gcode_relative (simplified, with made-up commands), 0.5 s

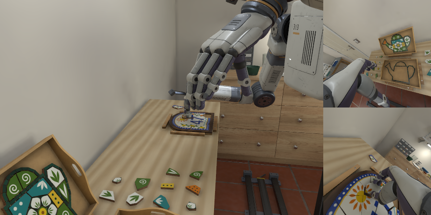R 402 -535 840, 2 -21 -98, -9 -97 21, 22, tips 14 28 124, 23 63 125, 6 66 125, -10 43 56, -22 42 51. L 459 337 1203, 0 0 -100, -92 -39 0, 96, tips 15 12 123, 21 -106 124, 4 -106 125, -13 -107 122, -28 -104 102. Base. Camera 577 781 1338, -3 -94 -33, -100 4 -3

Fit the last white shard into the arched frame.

T1 G91 G1 X-0.3 Y4.1 Z-2.2 A2.1 B0.2 C0.0 S6.8
